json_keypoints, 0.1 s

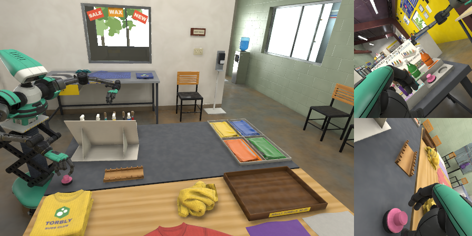R 689 -536 67, 19 -24 -95, 97 20 14, 44, tips 15 17 124, 24 76 126, 7 76 125, -10 40 66, -22 39 59. L 564 301 159, 1 -50 -86, -3 86 -50, 36, tips 14 -22 124, 23 -72 125, 7 -73 125, -10 -40 67, -21 -39 60. Base. Camera 1382 -1326 806, -12 90 -41, 99 14 4
{"right": {"points": [666.4, -506.2, 181.2, 658.2, -542.0, 62.5, 720.5, -529.1, 71.7], "thumb": [14.9, 17.1, 124.2], "index": [23.6, 76.5, 125.7], "middle": [6.7, 76.3, 125.1], "ring": [-10.0, 40.3, 65.8], "little": [-21.6, 38.7, 59.5]}, "left": {"points": [563.2, 361.1, 262.8, 563.5, 324.6, 145.2, 565.4, 276.7, 173.1], "thumb": [14.5, -21.7, 124.0], "index": [23.4, -71.8, 125.3], "middle": [6.5, -72.7, 125.1], "ring": [-9.8, -39.8, 66.6], "little": [-21.3, -38.8, 59.8]}, "base": [0.0, 0.0, 0.000]}

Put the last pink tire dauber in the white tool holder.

{"right": {"points": [666.7, -505.7, 171.5, 659.0, -541.4, 52.9, 720.3, -528.7, 62.0], "thumb": [14.6, 17.1, 124.2], "index": [23.2, 75.9, 125.7], "middle": [6.8, 76.4, 124.7], "ring": [-10.0, 40.4, 65.3], "little": [-21.1, 39.1, 59.1]}, "left": {"points": [563.2, 361.2, 262.8, 563.4, 324.7, 145.2, 565.4, 276.8, 173.1], "thumb": [14.7, -22.3, 124.0], "index": [23.3, -71.0, 125.3], "middle": [6.5, -71.8, 125.0], "ring": [-9.8, -39.8, 66.5], "little": [-21.1, -38.8, 59.8]}, "base": [0.3, -0.1, 0.000]}
